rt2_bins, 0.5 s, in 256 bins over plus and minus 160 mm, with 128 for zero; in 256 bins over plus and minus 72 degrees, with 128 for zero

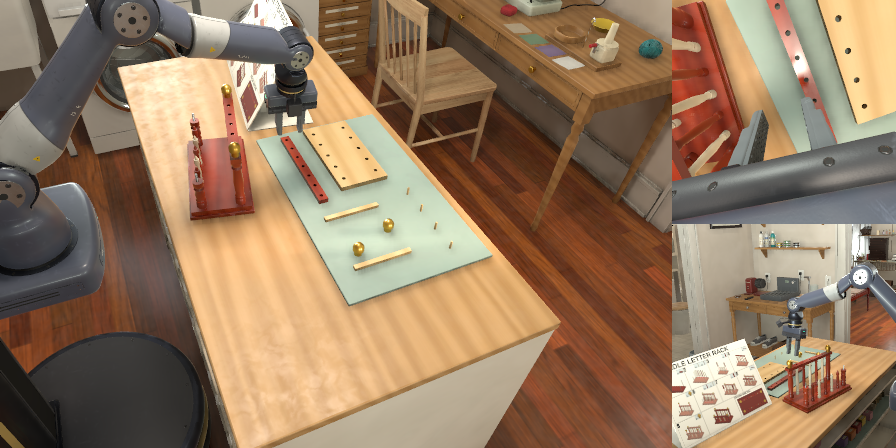R 640 120 153, 2 18 -98, 99 -12 0, 38. Base. Camera 288 -871 891, 31 63 -71, 91 -40 4

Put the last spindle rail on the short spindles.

0 156 132 51 111 130 139 167 128 128 128
